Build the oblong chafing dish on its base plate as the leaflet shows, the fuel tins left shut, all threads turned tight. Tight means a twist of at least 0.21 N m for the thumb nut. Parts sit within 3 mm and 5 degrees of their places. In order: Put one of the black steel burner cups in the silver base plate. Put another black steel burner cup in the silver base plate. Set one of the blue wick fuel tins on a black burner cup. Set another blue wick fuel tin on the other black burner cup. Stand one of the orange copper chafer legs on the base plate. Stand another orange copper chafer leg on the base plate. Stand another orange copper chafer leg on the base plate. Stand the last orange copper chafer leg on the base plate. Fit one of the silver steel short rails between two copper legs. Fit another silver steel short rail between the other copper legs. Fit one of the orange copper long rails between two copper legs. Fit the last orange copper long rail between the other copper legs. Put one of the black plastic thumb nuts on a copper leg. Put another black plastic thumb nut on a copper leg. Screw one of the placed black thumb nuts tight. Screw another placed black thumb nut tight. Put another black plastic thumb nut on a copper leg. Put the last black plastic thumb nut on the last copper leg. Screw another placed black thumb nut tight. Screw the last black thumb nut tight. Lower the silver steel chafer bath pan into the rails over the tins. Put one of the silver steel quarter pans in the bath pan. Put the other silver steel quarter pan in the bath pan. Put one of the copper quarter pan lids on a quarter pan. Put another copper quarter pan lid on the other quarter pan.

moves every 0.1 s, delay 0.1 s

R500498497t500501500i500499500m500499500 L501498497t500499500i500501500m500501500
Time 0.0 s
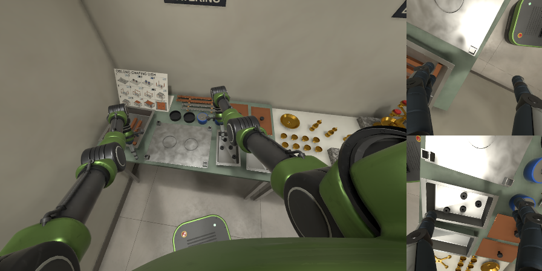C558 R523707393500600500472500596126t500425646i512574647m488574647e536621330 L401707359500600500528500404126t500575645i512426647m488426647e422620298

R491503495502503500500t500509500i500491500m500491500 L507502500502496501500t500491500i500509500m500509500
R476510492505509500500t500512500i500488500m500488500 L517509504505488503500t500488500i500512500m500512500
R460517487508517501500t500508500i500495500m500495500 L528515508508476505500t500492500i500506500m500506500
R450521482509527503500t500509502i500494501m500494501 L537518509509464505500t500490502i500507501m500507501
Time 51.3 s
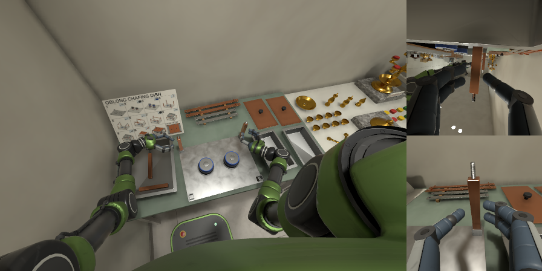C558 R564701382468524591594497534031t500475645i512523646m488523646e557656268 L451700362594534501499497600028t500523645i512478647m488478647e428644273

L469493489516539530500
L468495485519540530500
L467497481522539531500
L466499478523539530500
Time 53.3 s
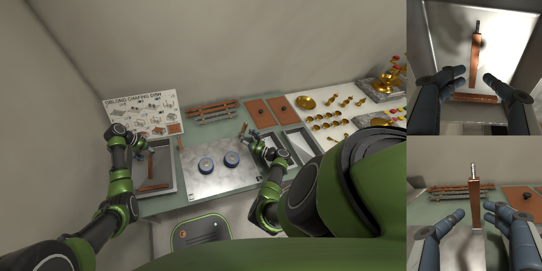C558 R564701381468524591594497534031t500475645i512523646m488523646e557656267 L419712343503599488598500520028t500523645i512477647m488478647e431648266

L500539499
L500529498
L500519498
L500510499
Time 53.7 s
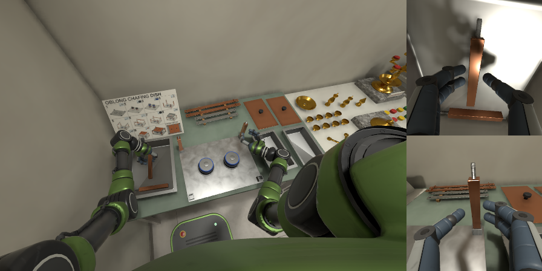C558 R564701381468524591594497534031t500475645i512523646m488523646e557656267 L419725343503599488598500520028t500523645i512477647m488478647e430646268

hold
hold
L500500499
hold
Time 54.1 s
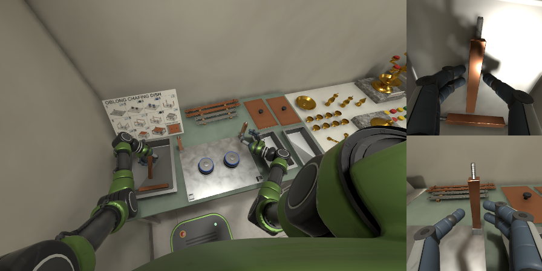C558 R564701381468524591594497534031t500475645i512523646m488523646e557656267 L419727343503599488598500520028t500523645i512477647m488478647e430646269

hold
Lt500492500i500506500m500505500
Lt500490500
Lt500495500m500505500
Lt500498500i500506500m500505500
Lt500499499i500502499m500501499
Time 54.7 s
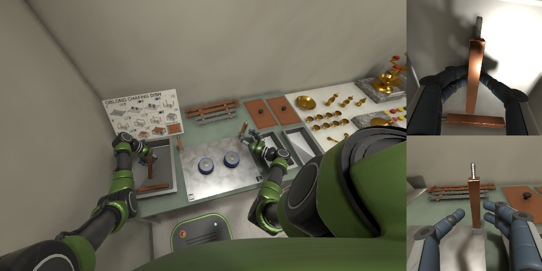C558 R564701381468524591594497534031t500475645i512523646m488523646e557656267 L419727343503599488598500520017t500517646i512483647m488483647e430646268

Lt500488496i500508497m500507497
Lt500479490i500515494m500514494
Lt500473486i500520491m500519492
L500490499t500475487
L500474499t500477488i500521491m500520492
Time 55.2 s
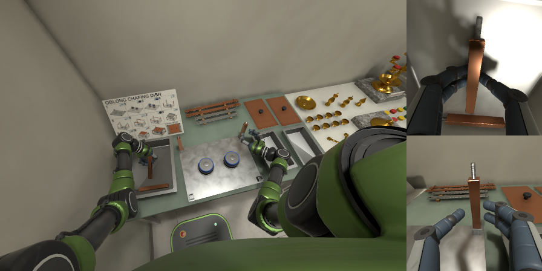C558 R564701381468524591594497534031t500475645i512523646m488523646e557656267 L419726343503599488598500520014t500514644i512483647m488483646e430646268

L500459499
L500449499
L500455498
L500470499
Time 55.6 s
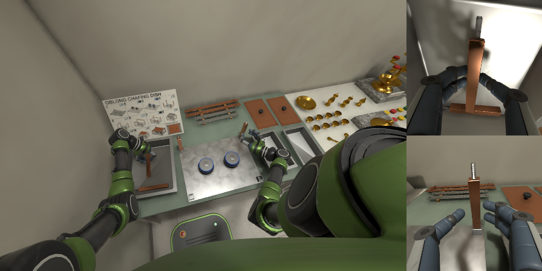C558 R564701381468524591594497534031t500475645i512523646m488523646e557656267 L419713343503599489598500520014t500514644i512483647m488483646e432648265

hold
hold
hold
hold
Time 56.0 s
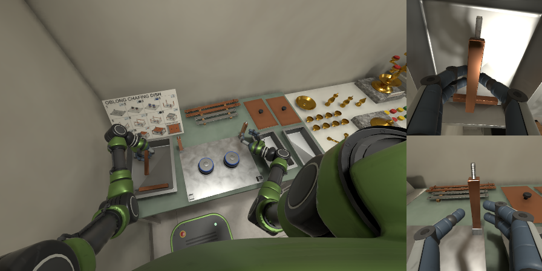C558 R564701381468524591594497534031t500475645i512523646m488523646e557656267 L419709343503599489598500520014t500514644i512483647m488483646e432648265

R487496486503493494500t500495500i500505500m500505500 L511487507500501501500
R474494472506486487500t500487500i500514500m500513500 L523477515
R462492462511476478500t500479500i500521500m500521500 L533467523499502502500
R458491459515468471500t500475500i500526500m500526500 L537464526498502503500
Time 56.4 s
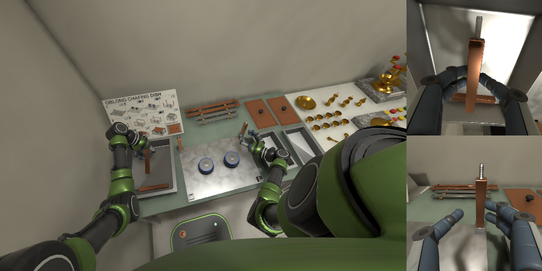C558 R558700375459523588588484545053t500464645i512534646m488534647e554656262 L424704347501599488598501519014t500514644i512483647m488483646e433647268

R458491461519461468500t500474500i500526500m500526500 L538464526497503504500
R459492464522458468500 L537465526497503504500
R460493468523456470500 L535467524497504504500
R460493471525456471500i500504500m500504500 L534468523498504504500
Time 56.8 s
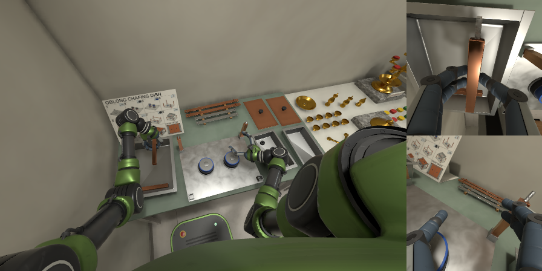C558 R543697362432524569550445567102t500439646i512559647m488559647e552657259 L436693356496599485599506516014t500514644i512483647m488483646e437643277

R458493473526455473500 L534468523498504504500
R456493474526455475500m500501500 L535468523498503504500
R454493475527454476500 L536467524498503503500
R451492476527454477500 L537466525498504503500
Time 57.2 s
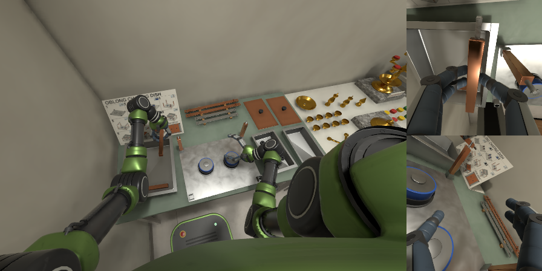C558 R531696354414529542503421561105t500439646i512560647m488561647e552657259 L445684363492598483599511512014t500514644i512483647m488483646e441637286

R446493477528453478500 L539465526498504503500
R441493477528453479500 L542464527498504503500
R435494477527453480500 L545462527499504502500
R430494477527453480500 L548461528499504501500
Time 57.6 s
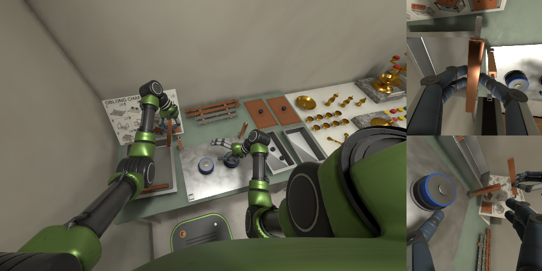C558 R511694344411546502455412517105t500439646i512560647m488560647e552656260 L460672373487597481599514507014t500514644i512483647m488483646e448627297

R424495477527453480500 L550461527
R419496477527453480500 L552461527500503499500
R415498477526452479500 L552463524501502498500
R414500476525453478500 L551465520502502496500
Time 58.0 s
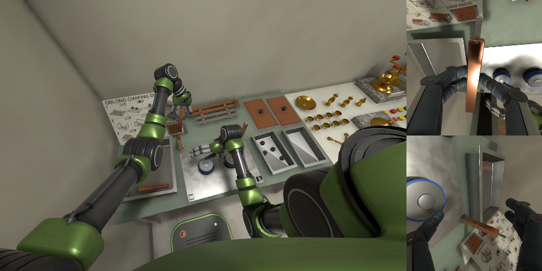C558 R489693337427565478442425469105t500439646i512560647m488560647e549656265 L474661382486597480599515503014t500514644i512483647m488483646e456612308

R415502476525453478500 L548470516503501495500
R418504475525453477500 L545474511503501494500
R422506475525453477500 L542478506503500493500t500478489i500521490m500520491
R426507474525453476500 L540482502504500493500
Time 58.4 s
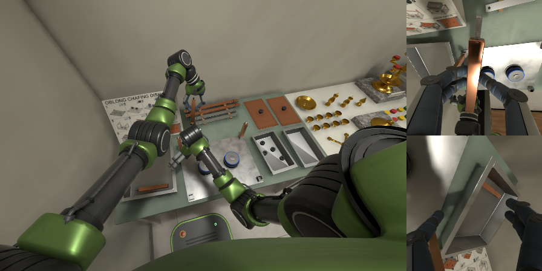C558 R461696328467590470460458419105t500439646i512560647m488560647e536654273 L492651388492598483600509502014t500514644i512483647m488483646e462602312

R428510472525454476500 L539486498504499493500
R429512469525455477500 L538489495504499494500
R433513468523461480500 L536492492503499495500
R440513470519468484500 L532493491
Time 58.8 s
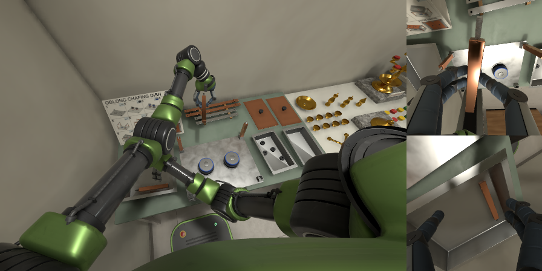C558 R439700319503599490500490401105t500439646i512560647m488560647e517648273 L505647388499599487600502504014t500514644i512483646m488483646e467602311

R459509478512480490500 L523496492501500498500
hold
R493501495502496499500
hold
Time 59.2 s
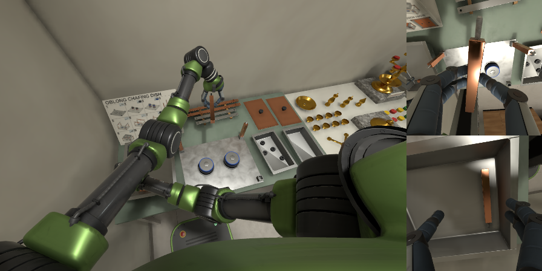C558 R429702314513599502517500401105t500439646i512560647m488560647e508644272 L510647387500599488600500504014t500514644i512483646m488483646e470603310

hold
hold
L500498498
R500500499
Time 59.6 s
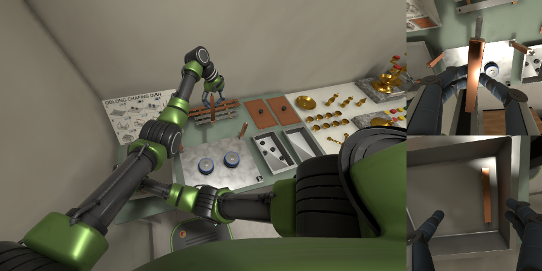C558 R429702314512599502518500402105t500439646i512560647m488560647e508645271 L510647387500599488600500504014t500514644i512483646m488483646e469603310

L500498498
R501501500
R501500500
hold
hold
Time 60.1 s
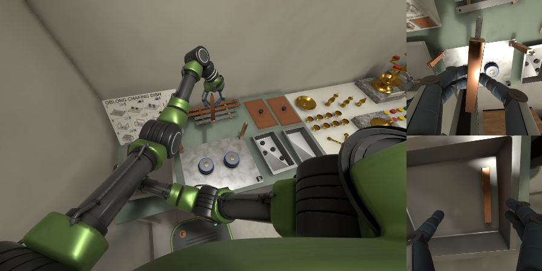C558 R429703314512599502518500402105t500439646i512560647m488560647e508645271 L510647387500599488600500504014t500514644i512483646m488483646e469603310

R500514500
R499529500501499500500
R500544500
R500550500
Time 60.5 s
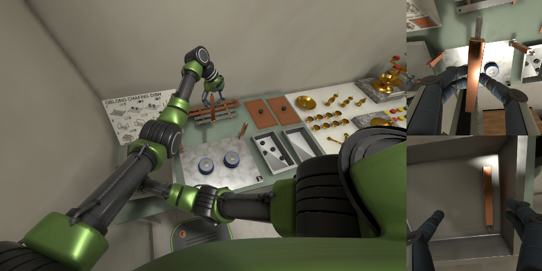C558 R429710315512599502518500402105t500439646i512560647m488560647e507644272 L510647387500599488600500504014t500514644i512483646m488483646e469603310

R500547499500500501500
R500539499
R501528499
R501519499
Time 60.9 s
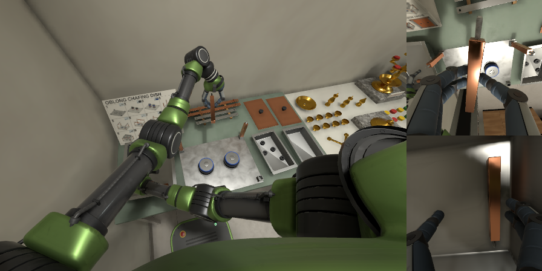C558 R429725315512599502518500402105t500439646i512560647m488560647e504642273 L510647387500599488600500504014t500514644i512483646m488483646e470603310

hold
hold
R500501499
hold
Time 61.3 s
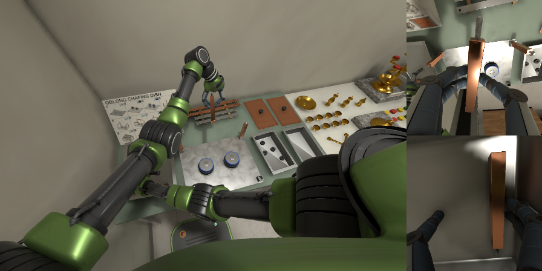C558 R429727315511599502518500402105t500439646i512560647m488560647e504642273 L510647387500599488600500504014t500514644i512483646m488483646e469603310

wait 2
Rt500508500i500492500m500492500
Rt500512500i500489500m500489500 Lt500479490m500521491
Rt500512500i500489500m500489500
Rt500512500i500501500m500488500
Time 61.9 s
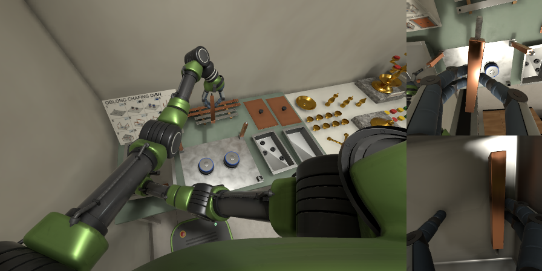C558 R429727315511599502518500402089t500447646i512553647m488553647e503642273 L510647387500599488600500504014t500514644i512483646m488483646e469603310

Rt500512500m500488500
Rt500512500m500501500
Rt500512500
Rt500512500
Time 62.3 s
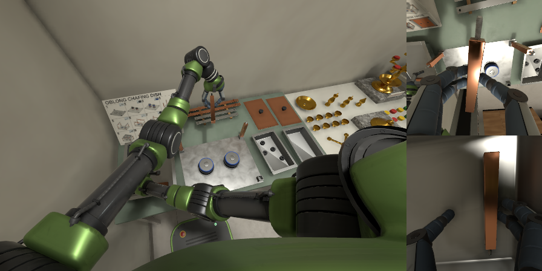C558 R429727315511599502518500402073t500461646i512555647m488546647e503642273 L510647387500599488600500504014t500514644i512484646m488483646e469603310

Rt500512500
Rt500512500
Rt500512500
Rt500513500
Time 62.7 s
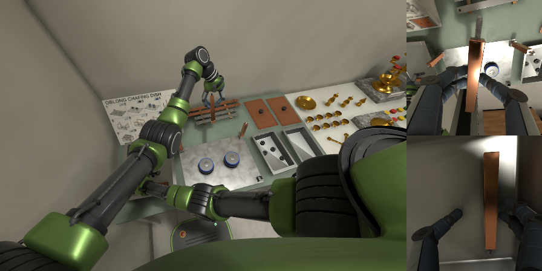C558 R429727315511599502518500402059t500477646i512555647m488550647e503642273 L510647387500599488600500504014t500514644i512484646m488483646e469603310

Rt500503499i500497500m500497500
Rt500509496i500488500m500488500
Rt500504500i500494500m500493500
Rt500503501i500489500m500488500
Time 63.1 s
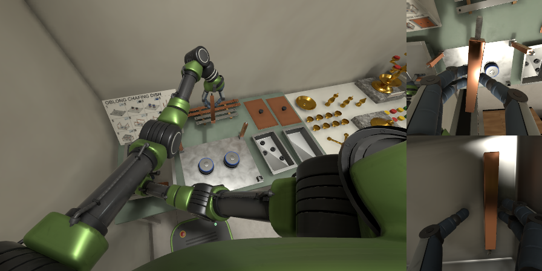C558 R429727315511599502518500402042t500486644i512548647m488543647e503642273 L510647387500599488600500504014t500514644i512484646m488483646e469603310

Rt500501502i500489500m500501500
Ri500489500
Ri500488500
Rt500504498i500498499m500496499
